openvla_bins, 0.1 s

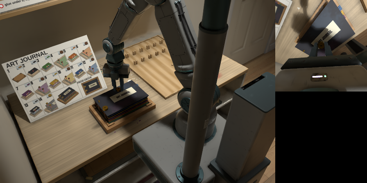R -88 -16 1129, 5 79 62, 99 5 -14, 22. Base. Camera 863, -5 -75 -66

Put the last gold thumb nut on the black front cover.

122 131 126 129 117 119 1 128 128 128
